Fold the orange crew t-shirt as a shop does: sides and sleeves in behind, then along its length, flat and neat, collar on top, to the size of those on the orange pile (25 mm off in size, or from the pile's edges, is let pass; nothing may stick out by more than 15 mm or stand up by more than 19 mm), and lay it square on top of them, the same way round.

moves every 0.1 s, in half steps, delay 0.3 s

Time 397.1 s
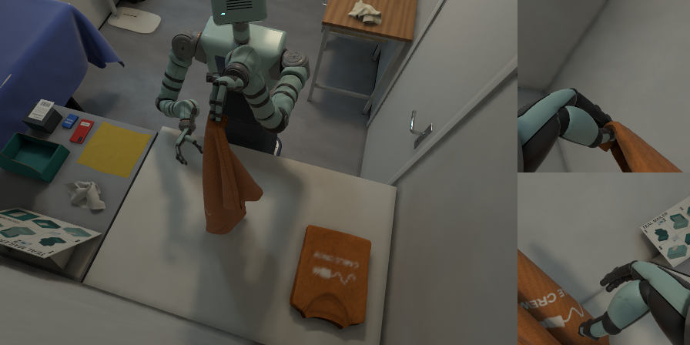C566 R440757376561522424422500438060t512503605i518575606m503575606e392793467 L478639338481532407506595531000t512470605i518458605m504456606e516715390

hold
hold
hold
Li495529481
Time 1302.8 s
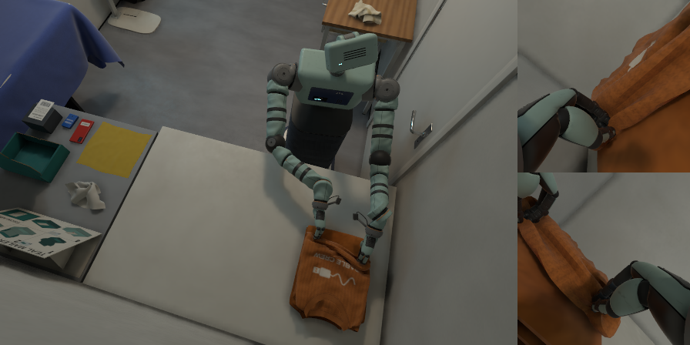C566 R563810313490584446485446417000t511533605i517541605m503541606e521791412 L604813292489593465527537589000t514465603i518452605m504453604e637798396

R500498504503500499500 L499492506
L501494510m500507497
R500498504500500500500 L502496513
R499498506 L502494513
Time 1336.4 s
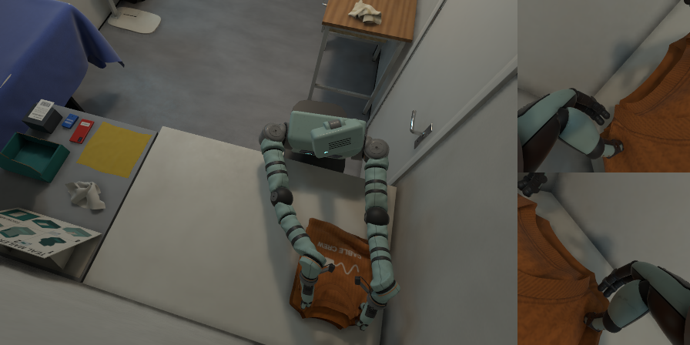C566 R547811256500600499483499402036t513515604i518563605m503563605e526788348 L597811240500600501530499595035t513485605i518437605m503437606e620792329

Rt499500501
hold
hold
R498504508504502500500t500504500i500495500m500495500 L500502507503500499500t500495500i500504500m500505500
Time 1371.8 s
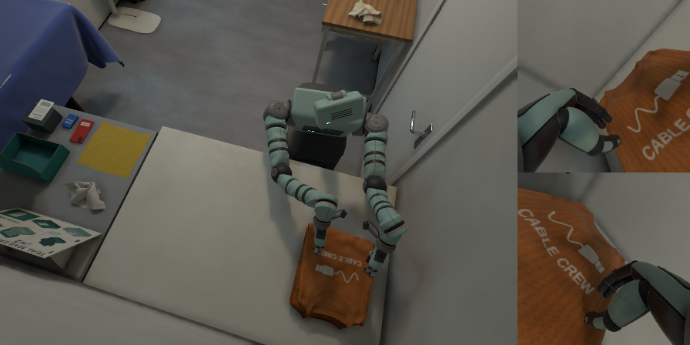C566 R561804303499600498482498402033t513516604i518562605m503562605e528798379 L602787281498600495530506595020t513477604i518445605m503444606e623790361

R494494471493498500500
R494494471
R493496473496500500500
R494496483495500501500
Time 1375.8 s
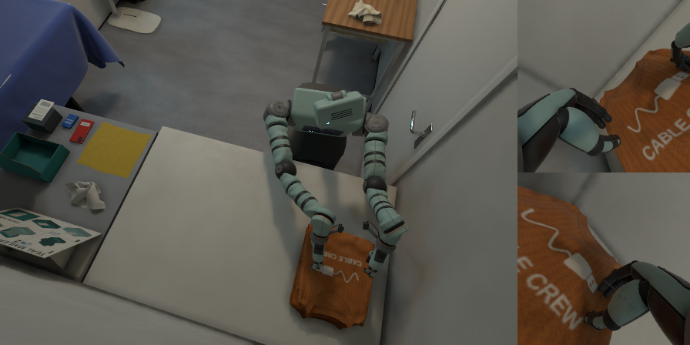C566 R559808289499600491483491402034t513516605i518562605m503563605e531791379 L602787281498600495530506595020t513477604i518445605m503444606e623790361

hold
hold
hold
hold
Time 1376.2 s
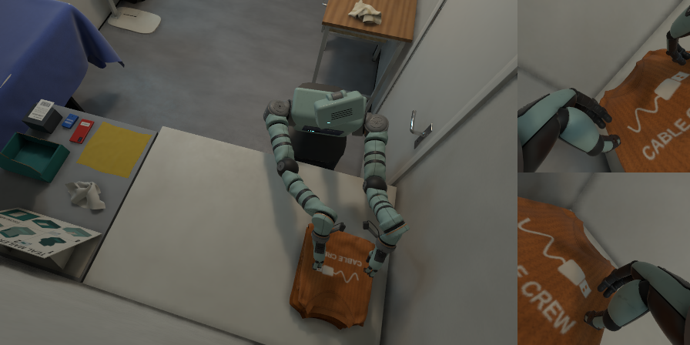C566 R559803289499600491483491402033t513517605i518562605m503563605e533786380 L602787281498600495530506595020t513477604i518445605m503444606e623790361

hold
R498498508
R497498510
hold
R499498506
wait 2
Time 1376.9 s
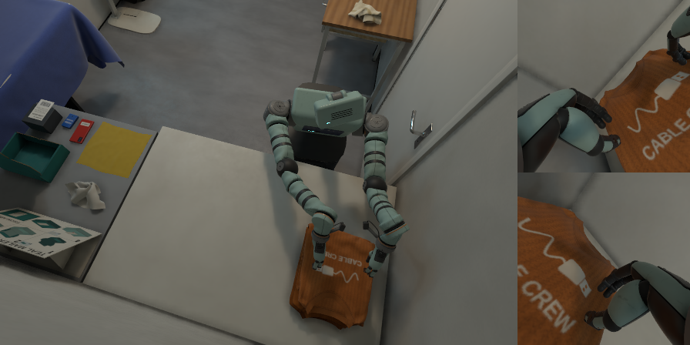C566 R559803289499600491483491402033t513517604i518562605m503563605e533787380 L602787281498600495530506595020t513477604i518445605m503444606e623790361

B503500500
B513500500
B525500500
B535500500
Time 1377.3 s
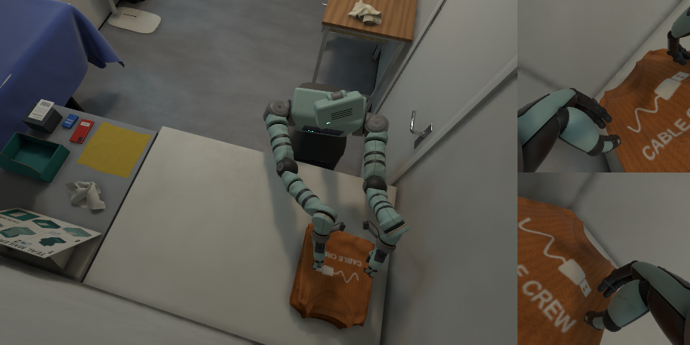C566 R559803289499600491483491402033t513517604i518562605m503563605e533787380 L602787281498600495530506595020t513477604i518445605m503444606e623790361

B540500500
B539500500
B533500500
B523500500
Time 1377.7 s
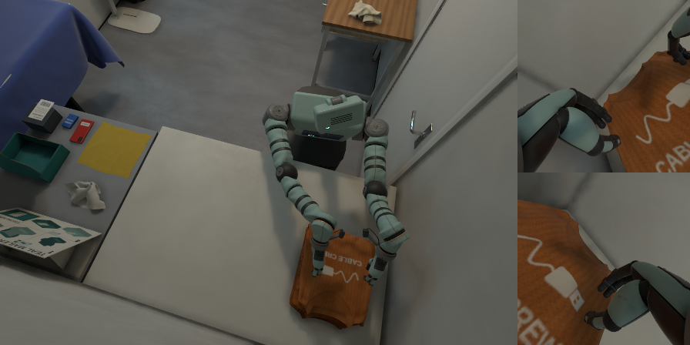C566 R557803280499600491483491402033t513517604i518562605m503563605e531787370 L601787272498600495530506595020t513477604i518445605m503444606e621790351

hold
hold
R498492515
R497498510
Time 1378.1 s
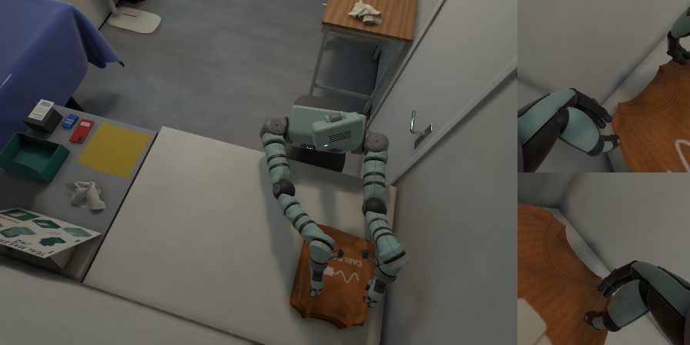C566 R555804265499600491483491402033t513517604i518562605m503563605e529787356 L598788256498600495530505595020t513477604i518445605m503444606e619790337

R496506502
hold
R500496504
hold
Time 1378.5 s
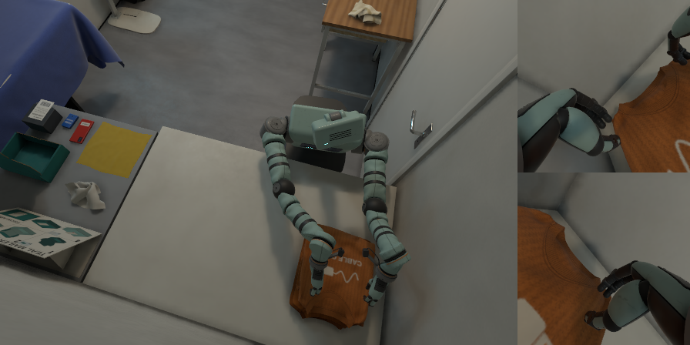C566 R555803266499600491483491402033t513517604i518562605m503563605e528787356 L598786258498600494530506595020t513477604i518445605m503444606e619790337

hold
hold
R500498504
R502496504503500499500
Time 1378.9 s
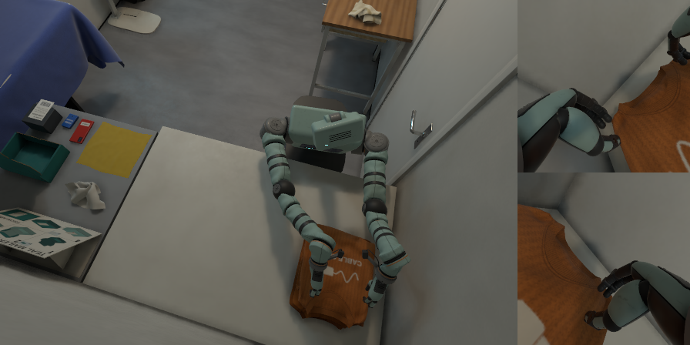C566 R555803265499600491483491402033t513517604i518562605m503563605e528787356 L598787257498600495530506595020t513477604i518445605m503444606e619790337

hold
hold
hold
hold
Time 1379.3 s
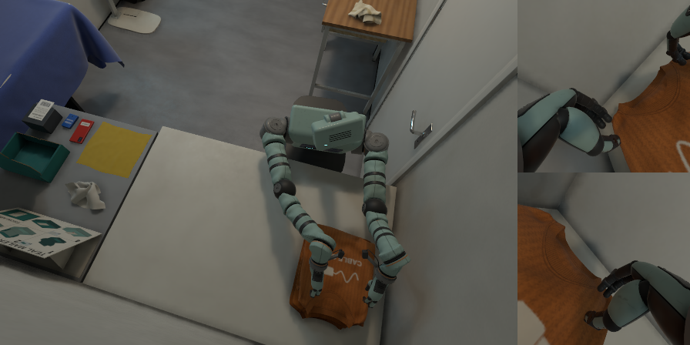C566 R555803265499600492483492402033t513517604i518562605m503563605e530785356 L598787257498600495530505595020t513477604i518445605m503444606e619790337

L500496504
R498498508
R498502508
R498506508
R499508506
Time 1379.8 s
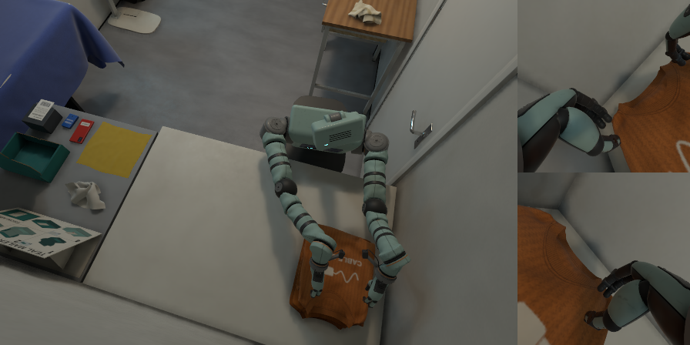C566 R556803265499600492483492402033t513517604i518562605m503563605e530785356 L598787257498600495530506595020t513477604i518445605m503444606e619790337

R499508506
R498508508
R498508508
R499508506
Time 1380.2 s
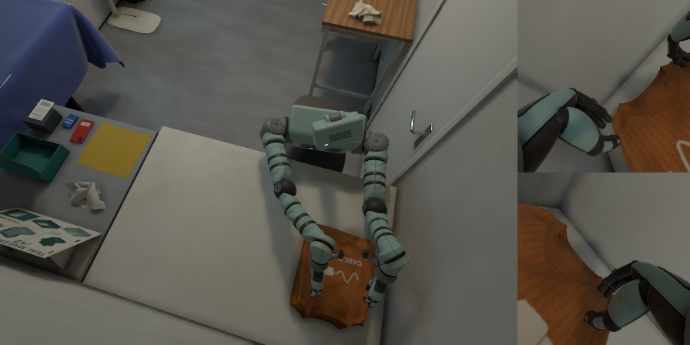C566 R556805265499600492483492402033t513517604i518562605m503563605e530786356 L598787257498600495530506595020t513477604i518445605m503444606e619790337

R499510506
R498510508
R498508508
R499508506
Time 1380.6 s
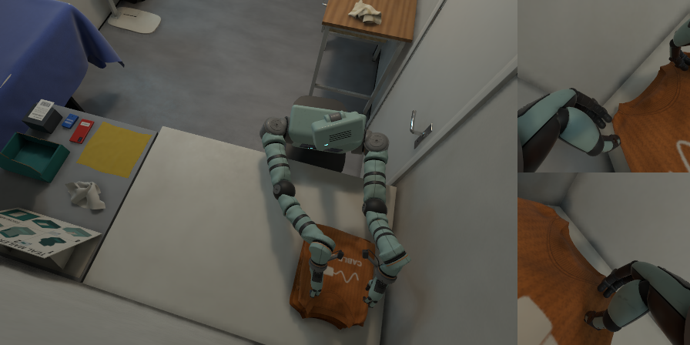C566 R556807265499600492483492402033t513517604i518562605m503563605e529789356 L598787257498600495530506595020t513477604i518445605m503444606e619790337

R499508506
R499508506
R497508505
R497506505
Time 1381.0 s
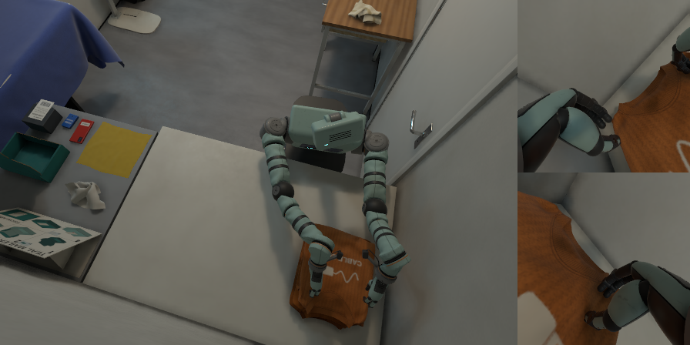C566 R556810265499600492483492402033t513517604i518562605m503563605e528791355 L598787257498600495530506595020t513477604i518445605m503444606e619790337

R499506506t499499500
R499508506
R498506503t499499501m500499500
R498498503t499498501
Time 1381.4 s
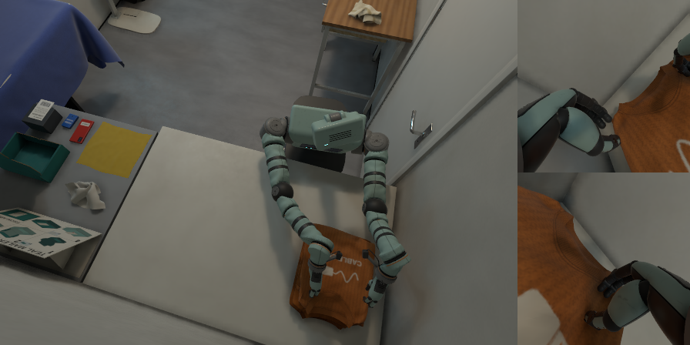C566 R556812265499600492483492402033t513517604i518562605m503563605e527793355 L598787257498600495530506595020t513477604i518445605m503444606e619790337

hold
hold
Rt499498500
hold
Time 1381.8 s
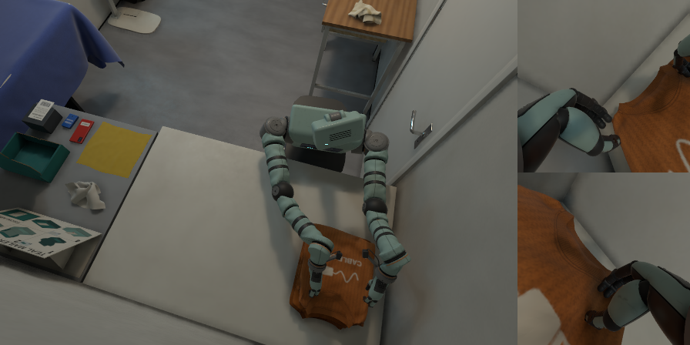C566 R556812266499600492483492402032t513518604i518562605m503562605e528793355 L598787257498600495530506595020t513477604i518445605m503444606e619790337

hold
R497488505
R497476505t499497500
R499472506
R499470506t500499500
